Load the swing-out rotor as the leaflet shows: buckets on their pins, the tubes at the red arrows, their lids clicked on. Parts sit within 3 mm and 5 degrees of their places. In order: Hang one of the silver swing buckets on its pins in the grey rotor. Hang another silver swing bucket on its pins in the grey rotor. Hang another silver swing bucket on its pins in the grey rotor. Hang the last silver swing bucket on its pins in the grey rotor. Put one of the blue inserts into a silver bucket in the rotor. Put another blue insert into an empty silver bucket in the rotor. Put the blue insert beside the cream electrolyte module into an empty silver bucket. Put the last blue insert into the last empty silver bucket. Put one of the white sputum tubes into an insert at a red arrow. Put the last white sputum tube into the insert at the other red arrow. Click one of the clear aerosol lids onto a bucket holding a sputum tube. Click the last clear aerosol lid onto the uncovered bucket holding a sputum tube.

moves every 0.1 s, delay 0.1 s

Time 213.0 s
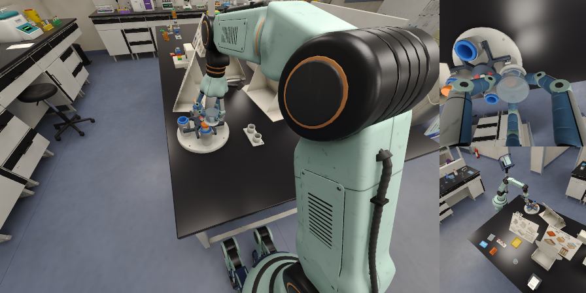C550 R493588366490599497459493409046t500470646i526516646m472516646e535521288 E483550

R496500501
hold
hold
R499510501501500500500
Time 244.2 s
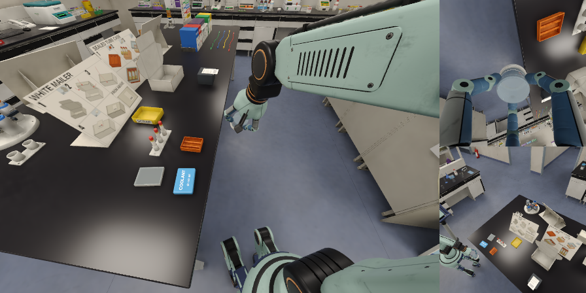C550 R520583350487589543446457573046t500470646i527517646m472516646e553506242 E483550

B483508468
B479509462
B476511456
B473513449
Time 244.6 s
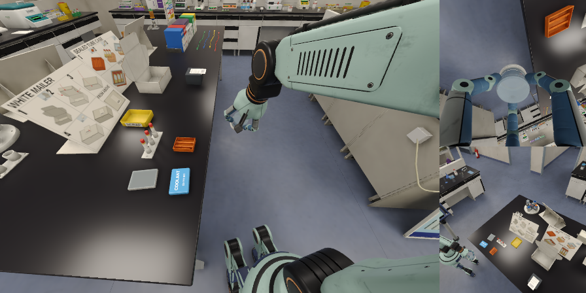C550 R520583350487589543446457573046t500470646i527516646m473516646e553506242 E483550

B470515443
B467516439
B464517434
B462518429
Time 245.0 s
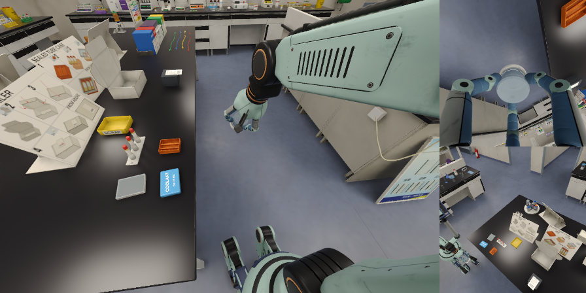C550 R520583350487589543446457573046t500470646i527516646m473516646e553506242 E483550

Ri464476476m536479477 B461519426
B460520424
B458522420
B458522419
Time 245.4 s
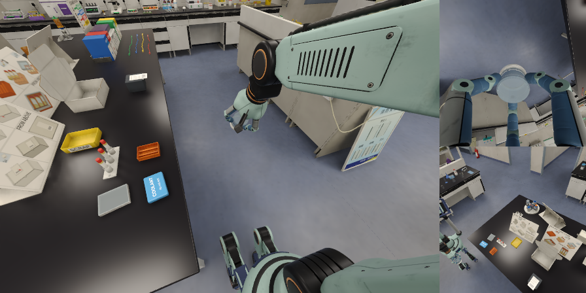C550 R520583350487589543446457573046t500469646i527516646m473516646e552506242 E483550

B458522419
B457522417
B457521419
B458521420
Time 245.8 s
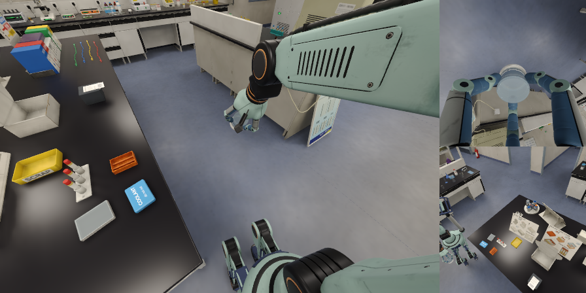C550 R520583350487589543446457573046t500469646i527516646m473516646e553506243 E483550

B459521423
B460520425
B461519427
B464518432
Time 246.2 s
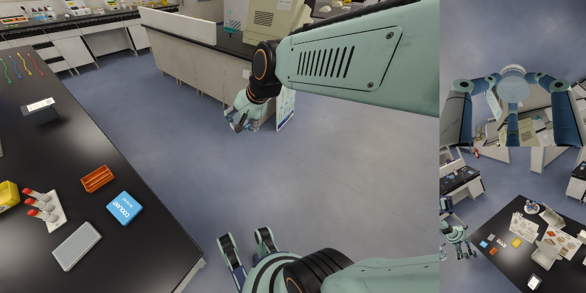C550 R520583350487589543446457573046t500469646i527516646m473516646e553506243 E483550

B467517436
B469515441
B471513446
B474512452
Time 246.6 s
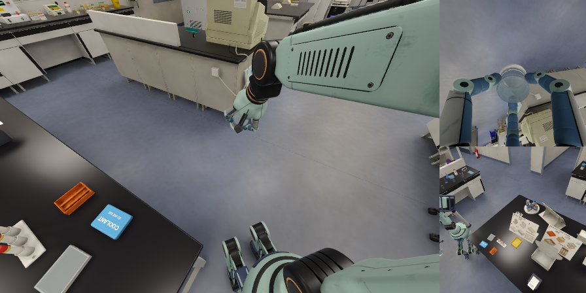C550 R520583350487589543446457573046t500469646i527516646m473516646e553506243 E483550

B478510458
B482508466
B485507472
B489505479
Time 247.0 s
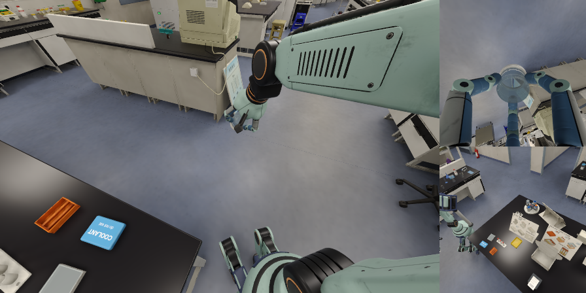C550 R520583350487589543446457573046t500469646i527516646m473516646e553506242 E483550

B492503486
hold
B498501499
B496501499
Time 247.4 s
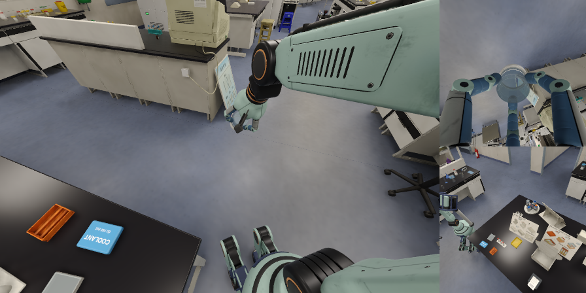C550 R520583350487589543446457573046t500469646i527516646m473516646e553506243 E483550

B492502498
B488503497
B484504495
B481504494
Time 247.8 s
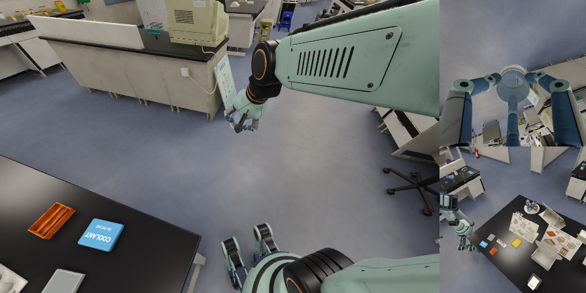C550 R520583350487589543446457573046t500469646i527516646m473516646e553506242 E483550

B478505494
B474506493
B471507492
B468508491
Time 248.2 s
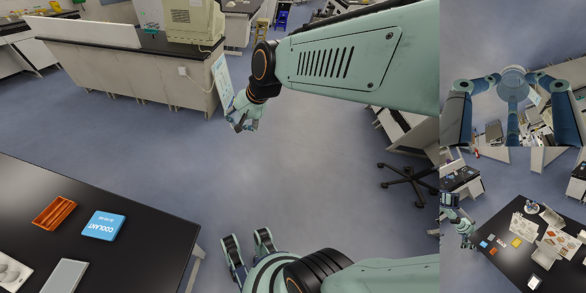C550 R520583350487589543446457573046t500469646i527516646m473516646e553506242 E483550

B464509490
B461509489
B458510489
B456511488
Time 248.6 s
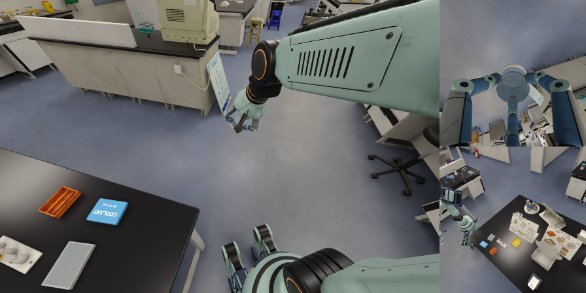C550 R520583350487589543446457573046t500469646i527516646m473516646e553506242 E483550

B453512487
B450512486
B448513486
B445514485
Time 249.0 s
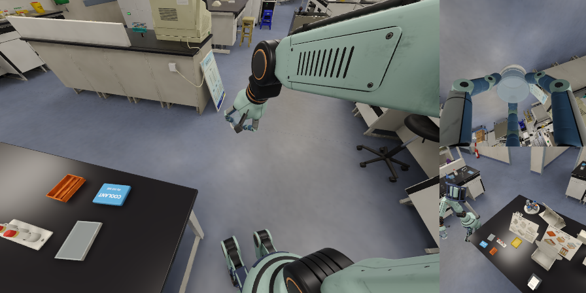C550 R520583350487589543446457573046t500469646i527516646m473516646e553506243 E483550

B442514484
B440515483
B439515483
B436516482
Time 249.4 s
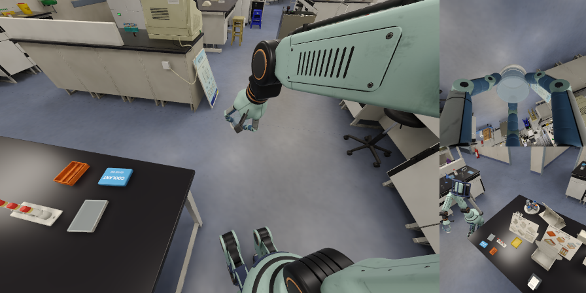C550 R520583350487589543446457573046t500469646i527516646m473516646e552506243 E483550

B435516482
B435517482
B432517481
B431517481
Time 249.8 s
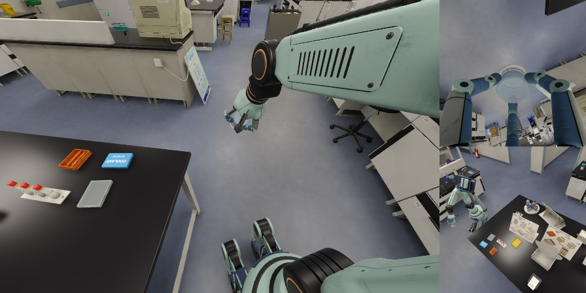C550 R520583350487589543446457573046t500469646i527516646m473516646e552506242 E483550

R500500500 B429518480
B428518480
B427518480
B427519480
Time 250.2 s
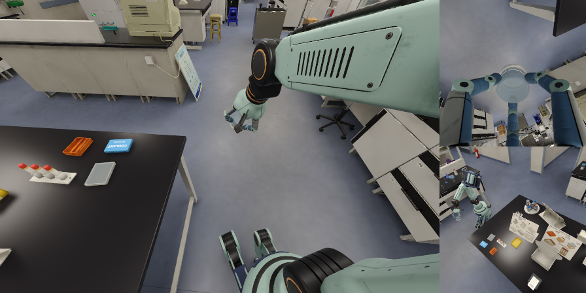C550 R520583350487589543446457573046t500469646i527516646m473516646e553506238 E483550

B428519480
Ri464476475m536479477 B428518480
B427518480
B427518480
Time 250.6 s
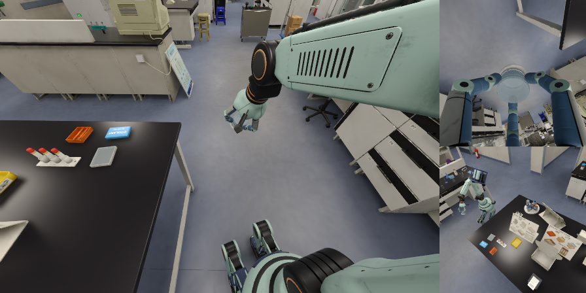C550 R520583350487589543446457573046t500469646i527516646m473516646e553506242 E483550

B427519479
B430518480
B430518481
B430517481
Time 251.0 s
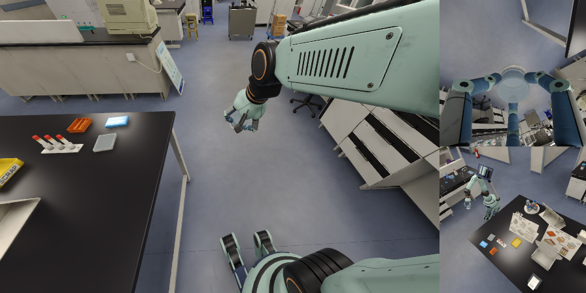C550 R520583350487589543446457573046t500469646i528515646m473517646e553506242 E483550

B432517481
B434517481
B435516482
B435516482
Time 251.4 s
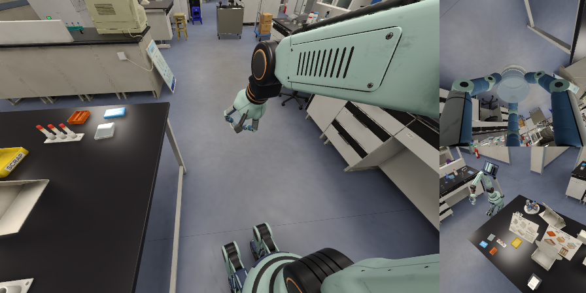C550 R520583350487589543446457573046t500469646i528515646m473517646e553506243 E483550

B436516483
B440515483
B441515483
Rt501530486i463477475m535477477 B444514485
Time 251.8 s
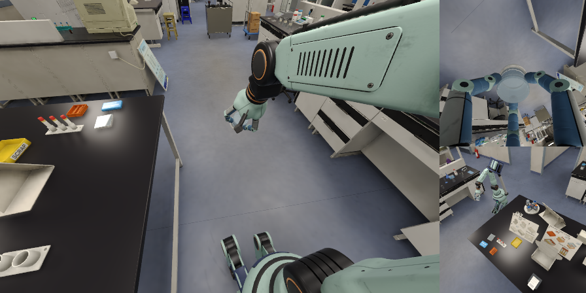C550 R520583350487589543446457573046t500469646i528515646m473517646e553506243 E483550

B446513485
B448513485
B451512487
B453511487
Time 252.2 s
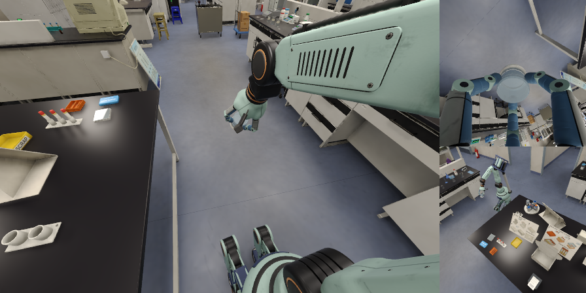C550 R520583350487589543446457573046t500469646i527516646m473516646e553506243 E483550

B457510488
B460510489
B462509490
B465508490
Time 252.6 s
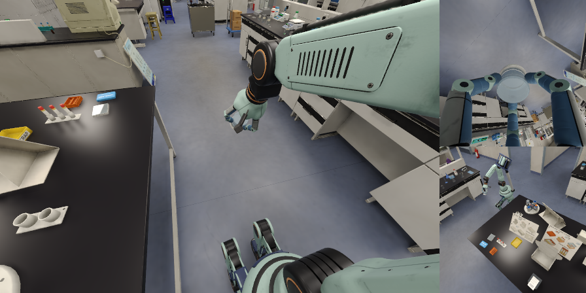C550 R520583350487589543446457573046t500469646i527516646m473516646e553506242 E483550

B469508491
B473507492
B476506494
B479505495
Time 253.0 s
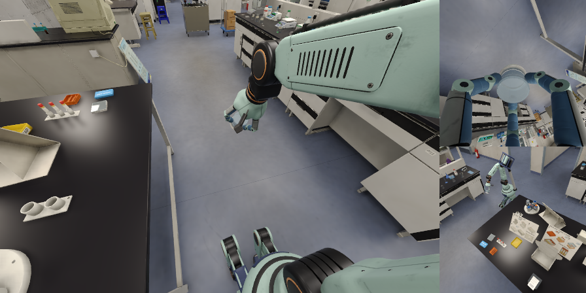C550 R520583350487589543446457573046t500469646i527516646m473516646e553506243 E483550

B482504495
B486503496
B490502497
B493502498
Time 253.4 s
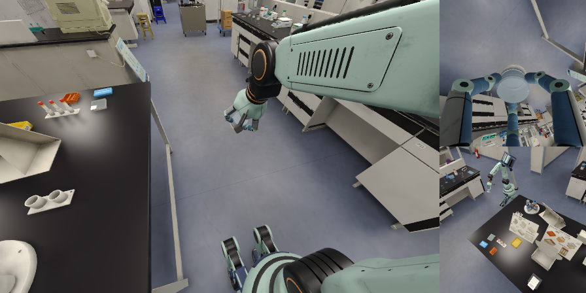C550 R520583350487589543446457573046t500469646i527516646m473516646e553506243 E483550

hold
B496502499
B491506498
B483512497
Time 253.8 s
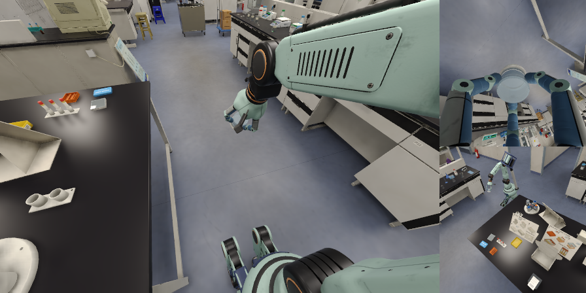C550 R520583350487589543446457573046t500469646i527516646m473516646e553506242 E483550

Rt501530486i463477475m535479478 B474518496
B466523494
B461527493
B456531492
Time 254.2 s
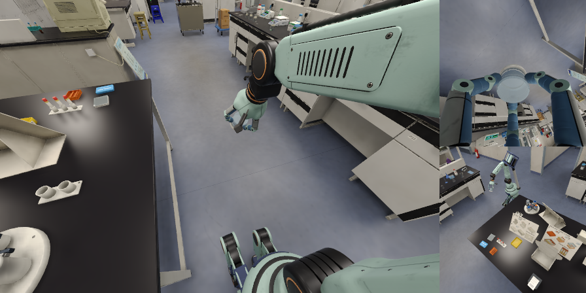C550 R520583350487589543446457573046t500469646i527516646m473516646e553506242 E483550

B453533491
B450534490
B449535491
B449535491
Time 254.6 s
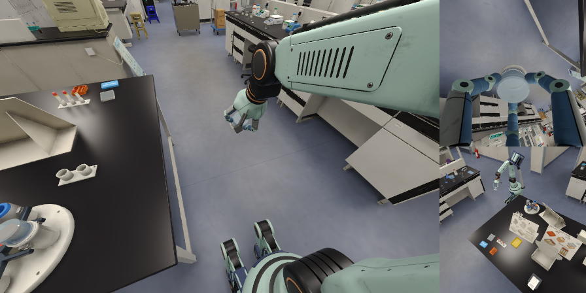C550 R520583350487589543446457573046t500469646i527516646m473516646e553506243 E483550

B450535491
B454532491
B458529492
B463526493
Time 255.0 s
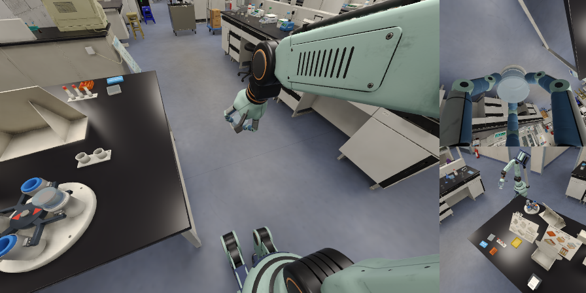C550 R520583350487589543446457573046t500469646i527516646m473516646e553506243 E483550

B468522494
B476517496
B483511497
B492505499
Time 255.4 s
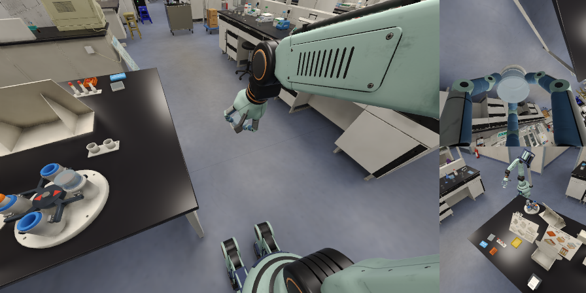C550 R520583350487589543446457573046t500469646i527516646m473516646e553506243 E483550

hold
hold
hold
hold
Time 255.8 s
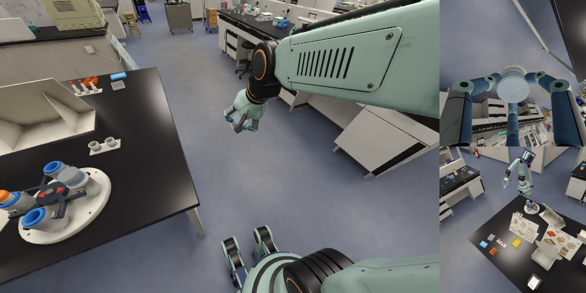C550 R520583350487589543446457573046t500469646i527516646m473516646e553506242 E483550

hold
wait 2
Rt501530485i463476474 B500501500
B500504501
B500508501
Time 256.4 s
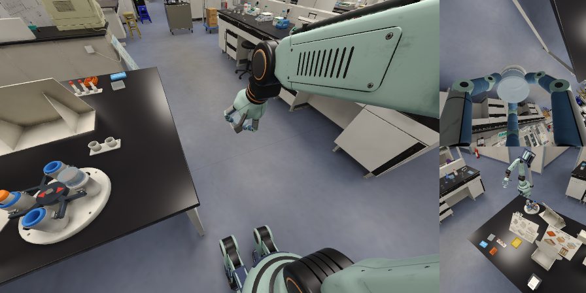C550 R520583350487589543446457573046t500469646i527516646m473516646e553506242 E483550

B500512501
B500516502
B500519503
B500522503
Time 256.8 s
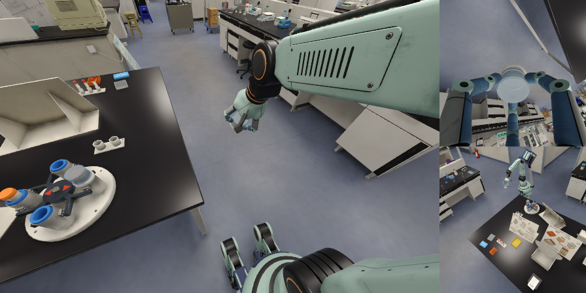C550 R520583350487589543446457573046t500469646i527516646m473516646e552506242 E483550

B500525504
B500528504
B500531504
B500533504
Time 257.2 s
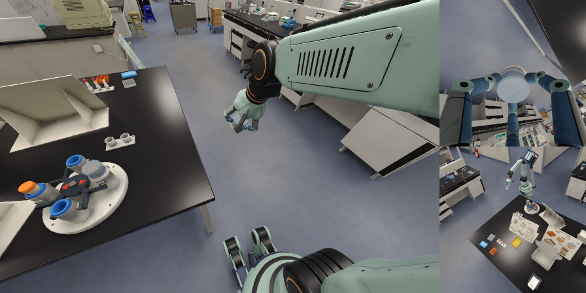C550 R520583350487589543446457573046t500469646i527516646m473516646e553506242 E483550

B501535505
B501536505
B500537505
B500537505
